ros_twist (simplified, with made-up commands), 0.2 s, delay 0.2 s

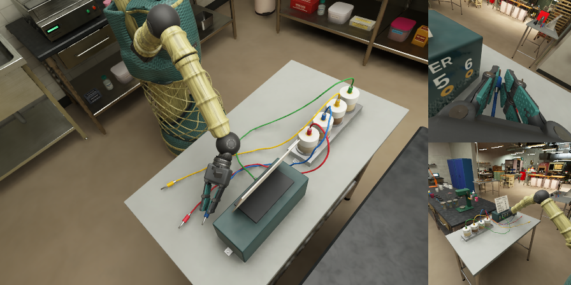R 798 -802 80, 9 -88 -46, -99 -10 1, 14. Camera 1139 -1061 968, -41 45 -79, 85 51 -15

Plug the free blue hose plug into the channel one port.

twist: {linear: {x: 0.002, y: 0.139, z: 0.054}, angular: {x: 0.28, y: 0.06, z: 0.59}}
gripper: {position: 0.000}
